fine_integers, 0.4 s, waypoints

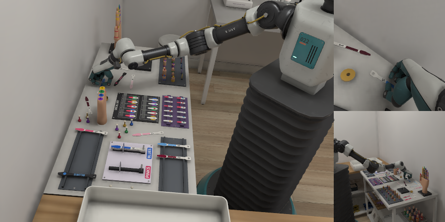R 430 -696 6, 0 0 -100, 66 -75 0, 5, tips 18 33 107, 18 61 108, 6 44 74, -10 40 66, -21 39 59. Base. Camera 1142 291 854, -60 -49 -63, -69 71 11
42965,-69626,582,-29369,-11134,-34,477,1780,3282,10678,1832,6142,10845,648,4377,7403,-1003,3990,6587,-2108,3918,5926,0,0,0

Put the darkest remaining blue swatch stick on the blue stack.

42962,-69576,-513,-29378,-11144,-43,481,1776,3289,10677,1759,6157,10855,647,4382,7418,-1011,3983,6589,-2143,3942,5881,-14,2,-3
